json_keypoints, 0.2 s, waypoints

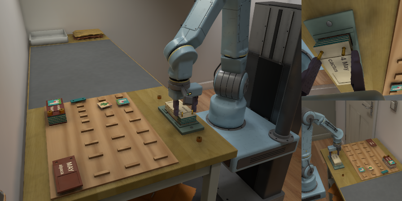R 355 105 833, 1 0 -100, 100 2 1, 57. Camera 714 749 1247, -34 -83 -45, -92 38 -1
{"arm": {"points": [354.0, 104.0, 953.3, 316.2, 103.8, 833.0, 393.4, 105.2, 833.5]}}

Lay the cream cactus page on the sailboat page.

{"arm": {"points": [354.0, 104.0, 953.3, 308.8, 103.6, 833.0, 400.7, 105.4, 833.5]}}
